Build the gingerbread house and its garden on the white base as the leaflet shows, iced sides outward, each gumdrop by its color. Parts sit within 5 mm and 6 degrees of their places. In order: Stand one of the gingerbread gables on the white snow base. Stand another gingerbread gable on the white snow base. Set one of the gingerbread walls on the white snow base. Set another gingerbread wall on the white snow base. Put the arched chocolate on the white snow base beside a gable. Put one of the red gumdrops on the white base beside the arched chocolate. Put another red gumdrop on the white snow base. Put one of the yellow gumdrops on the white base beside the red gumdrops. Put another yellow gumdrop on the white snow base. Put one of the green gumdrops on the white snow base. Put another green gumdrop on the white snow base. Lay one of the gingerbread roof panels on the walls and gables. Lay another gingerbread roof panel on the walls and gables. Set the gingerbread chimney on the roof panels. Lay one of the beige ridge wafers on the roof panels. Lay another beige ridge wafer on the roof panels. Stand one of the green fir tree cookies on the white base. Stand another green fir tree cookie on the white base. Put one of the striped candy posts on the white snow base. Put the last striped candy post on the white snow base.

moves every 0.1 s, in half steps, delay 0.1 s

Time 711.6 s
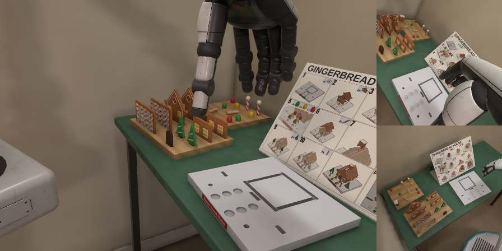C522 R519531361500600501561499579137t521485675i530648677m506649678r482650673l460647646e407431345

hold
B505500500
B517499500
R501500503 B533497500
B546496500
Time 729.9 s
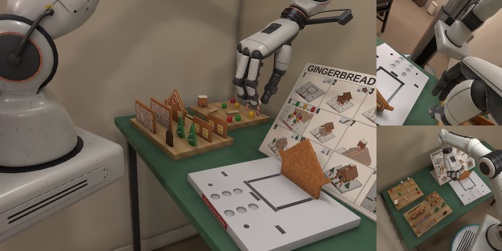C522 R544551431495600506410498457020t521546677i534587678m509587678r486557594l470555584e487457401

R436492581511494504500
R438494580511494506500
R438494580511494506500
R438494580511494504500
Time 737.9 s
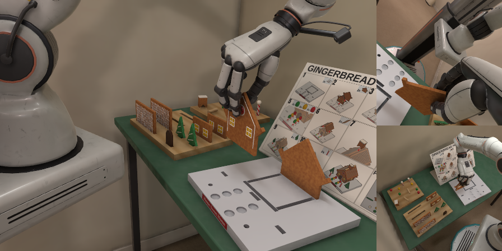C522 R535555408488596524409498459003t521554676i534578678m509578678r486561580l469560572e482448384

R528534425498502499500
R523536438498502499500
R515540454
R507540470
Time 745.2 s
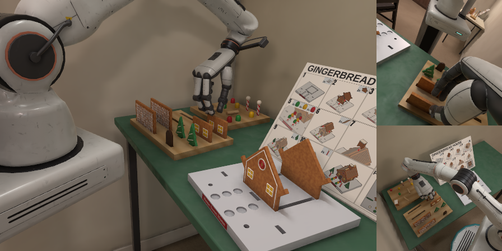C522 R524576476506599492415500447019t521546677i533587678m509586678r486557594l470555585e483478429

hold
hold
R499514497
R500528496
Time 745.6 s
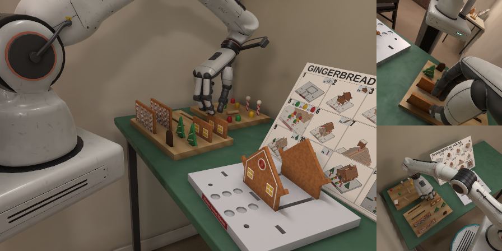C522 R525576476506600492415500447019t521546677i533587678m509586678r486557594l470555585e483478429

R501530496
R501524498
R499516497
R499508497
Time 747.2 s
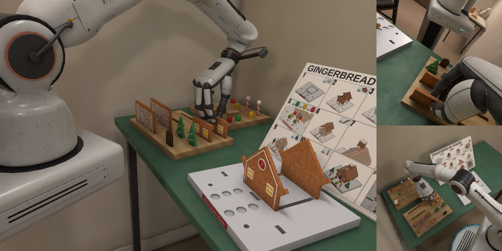C522 R525583476506599492415500447005t522552677i534578679m509579678r486557594l470555585e484481430

Rt500508497i499497498m500498498r500500498l500501499
Rt501514495i499495497m500496497r500500496l501500496
Rt502518494i498492497m500493497r500500496l501501496
Rt502516495r500500496l501501496
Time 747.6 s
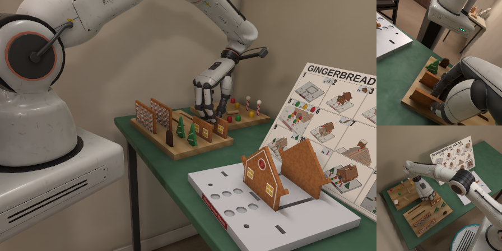C522 R525584476506599492415500447003t522554676i534578678m509579677r486557590l470556582e484481430

Rm499493497r500500496l501501496
Rr500500496
Rr500501496l500501497
Rr499501496l500501497
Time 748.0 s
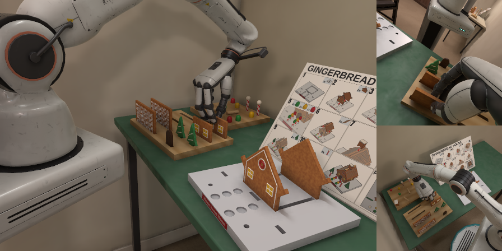C522 R525584476506599492415500447003t522554676i533578678m509578678r486557586l471557578e484481430

R499496497
R499484497r499501496l500501497
R499468497
R499446497
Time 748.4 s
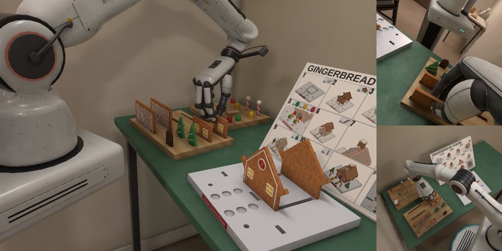C522 R525580475506600492415500447003t521554676i533578678m509578678r486558581l469558574e484479430

R501432496500498500500r500502498l500501498
R504420482500492500500
R511416466498486499500
R516420444496482499500
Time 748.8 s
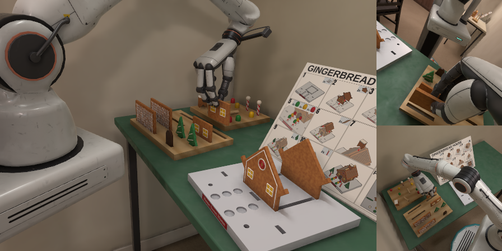C522 R526564472507600493419501442003t521554676i533578678m509578678r486560579l469560572e481470425

R522432429496478499500
R526446418496474499500
R528456412494470498500
R530462409494468498500
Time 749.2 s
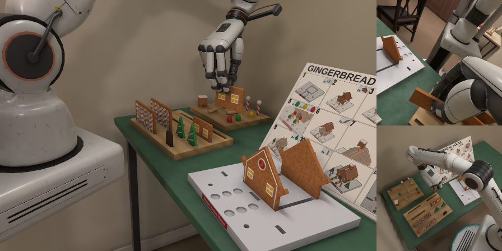C522 R531552458509599494430502429003t521554676i533578678m509578678r486560579l469560572e477461418

R529468404494468498500
R529474404494466498500
R532478403493466497500
R532482403494464498500
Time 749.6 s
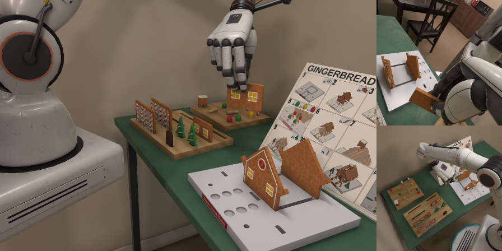C522 R539545435513599496453502412003t521554676i533578678m509578678r486560579l469560572e470447405

R530484402494462498500
R531488400494462500500
R531490400496462500500
R531494400496462500500
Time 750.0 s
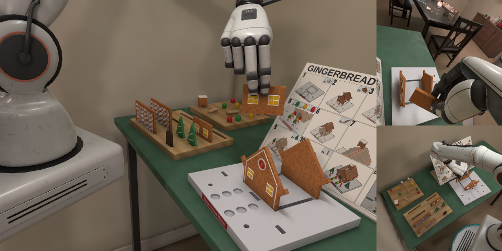C522 R547543414514599498480501402003t521554676i533578678m509578678r486560579l469560572e462439393

R531496400496462500500
R530502402496462500500
R530508402497462501500
R528516406498462499500
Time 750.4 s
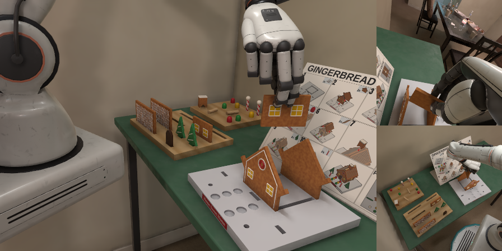C522 R554544393513599502510500400003t521554676i533578678m509578678r486560579l469560572e455435382

R525524415498464499500
R518534434498468499500
R513542454498474499500
R506546472498484499500
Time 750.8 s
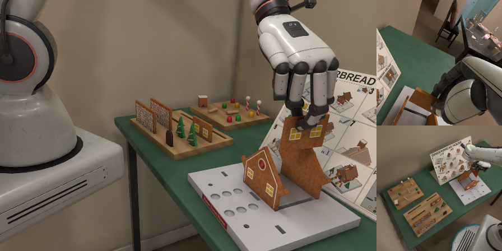C522 R558551379511599505534501406003t521554676i533578678m509578678r486560579l469560572e452433377

R500542487498490499500
R499534497
R498524499
R500510500
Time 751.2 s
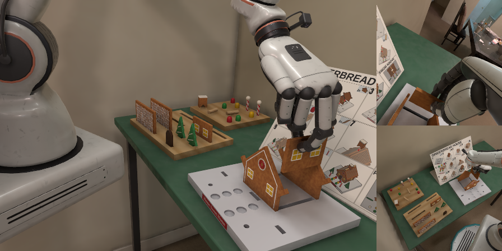C522 R559559377511599505538501407003t521554676i533578678m509578678r486560579l469560572e455434378

hold
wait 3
R497500501
hold
hold
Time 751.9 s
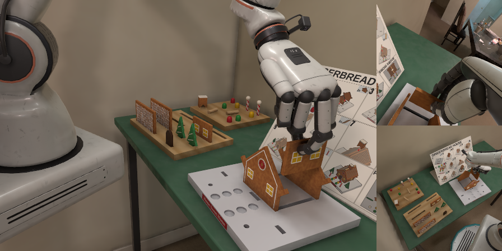C522 R559559377511599505538500407003t521554676i533578678m509578678r486560579l469560572e455434378

hold
R500498500498500499500
R501500503495500496500
R501504503
R499512502
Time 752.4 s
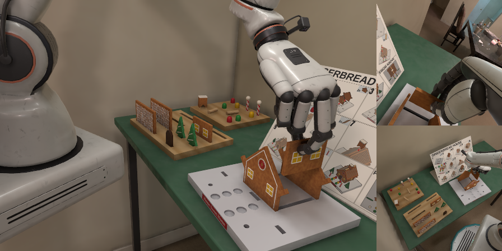C522 R559560378512599503538498407003t521554676i533578678m509578678r486560579l469560572e456435379

R498526499
R498540499
R498550499
R498554499
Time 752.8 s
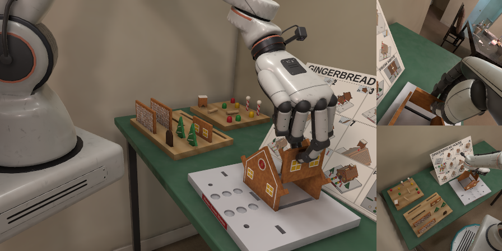C522 R559567378512599502538498407003t521554676i533578678m509578678r486560579l469560572e461437380

R500548500500500500500
R498536499
R498524499
R498514499
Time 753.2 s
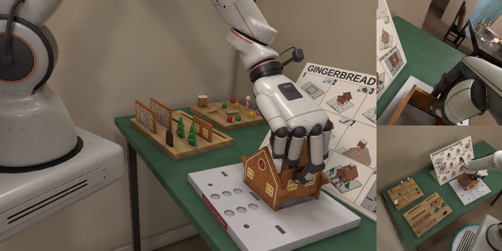C522 R559577378512599502538498407003t521554676i533578678m509578678r486560579l469560572e467439382

hold
hold
hold
R498500499
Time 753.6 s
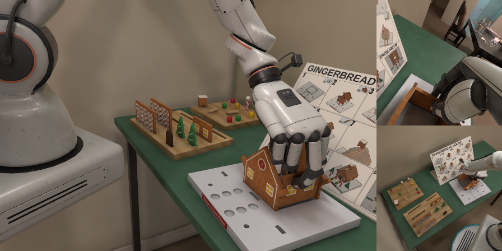C522 R559578378512599502537498407003t521554676i533578678m509578678r486560579l469560572e468440383

R500502500
R500504500
R500506500
R498508499
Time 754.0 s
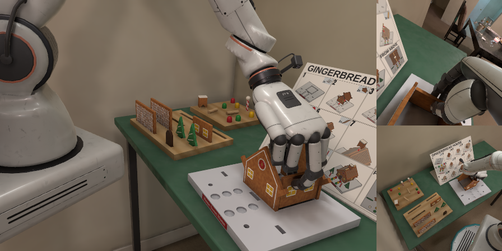C522 R559579378512599502537498407003t521554676i533578678m509578678r486560579l469560572e469440383

R498510499
R498510499
R500498500
hold
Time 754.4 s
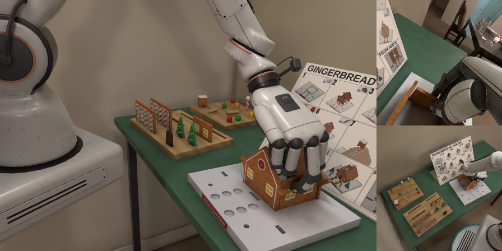C522 R559580377512599502537498407003t521554676i533578678m509579678r486560579l469560572e469440383

hold
hold
hold
hold
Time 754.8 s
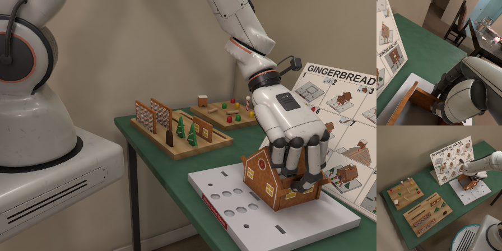C522 R559580377512599502537498407003t521554676i533578678m509579678r486560579l469560572e469440383

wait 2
R500502500
R500506500
R499510502
R501512503
R502496501
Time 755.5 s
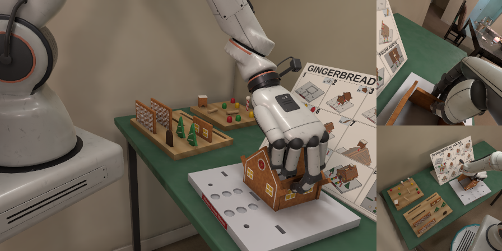C522 R558581377512599502537498407003t520554676i533578678m509579678r486560579l469560572e470441383

hold
hold
hold
hold
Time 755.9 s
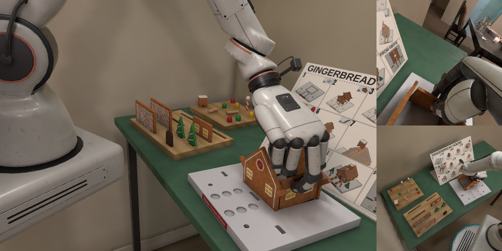C522 R559581378512599502537498407003t521554676i533578678m509579678r486560579l469560572e469440383

hold
R500494500t504514496i498491497r499502500
R499488502
hold
R498496499
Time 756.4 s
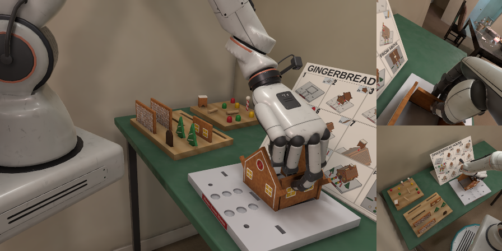C522 R559579378512599502537498407003t521554676i533578678m509578678r485561580l469560572e469440383

hold
hold
R502496501498500506500
R505496504494502511500
R504498506494502511500
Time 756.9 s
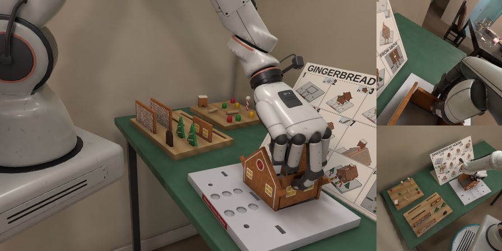C522 R559579378508600500537497407003t521554676i533578678m509578678r485561580l469560572e470441384

R501500503497500507500
hold
hold
hold
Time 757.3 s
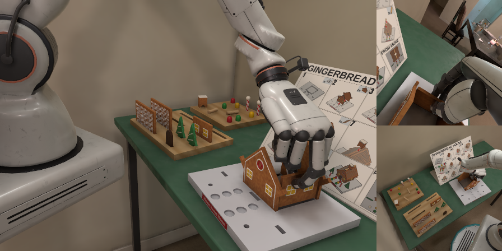C522 R560579378505600499537497407003t521554676i533578678m509578678r485561580l469560572e471442384

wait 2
R498498499
R498502499
R498506499
R498508499
R498510499
